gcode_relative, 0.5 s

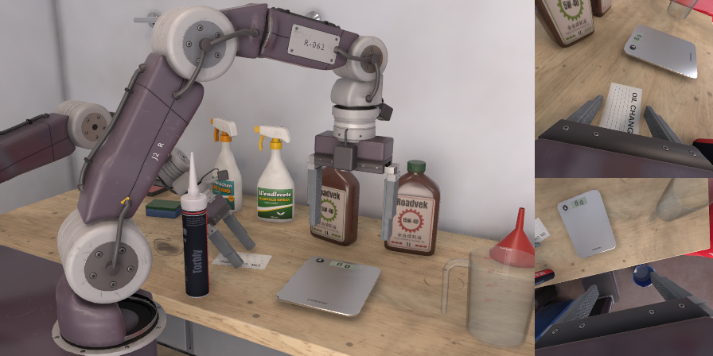R 379 -402 231, 0 0 -100, 0 -100 0, 110. L 589 -65 21, 17 -62 -77, -97 -26 0, 88. Camera -381 -681 546, 83 47 -29, 49 -87 0

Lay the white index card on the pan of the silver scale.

T2 G91 G1 X0.0 Y0.3 Z-5.7
